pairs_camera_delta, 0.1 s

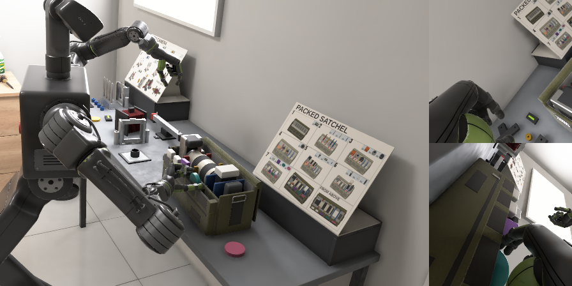R -68 118 1489, 88 -6 47, -44 -49 75, 70, tips 14 3 125, 23 88 126, 6 87 126, -10 41 58, -22 42 52. L -162 -227 1691, 5 92 39, -99 10 -11, 14, tips 15 -26 124, 15 -68 125, 6 -43 74, -10 -40 66, -22 -39 59. Base. Camera 814, 12 -92 -38

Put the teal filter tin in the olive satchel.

R: position x=+0 y=-1 z=+0 grip=+7 thumb thumb_x=+1 thumb_y=-3 thumb_z=+0 index index_x=+1 index_y=+5 index_z=+0 middle middle_x=+0 middle_y=+3 middle_z=+0 ring ring_x=+0 ring_y=-1 ring_z=+6 little little_x=+1 little_y=-3 little_z=+6 | L: position x=+0 y=+0 z=+0 thumb thumb_x=+0 thumb_y=-1 thumb_z=+0 index index_x=+0 index_y=+0 index_z=+0 middle middle_x=+0 middle_y=+0 middle_z=+0 ring ring_x=+0 ring_y=-1 ring_z=-1 little little_x=+0 little_y=+0 little_z=+0 | base forward=+0 left=+0 turn_left=+0.0
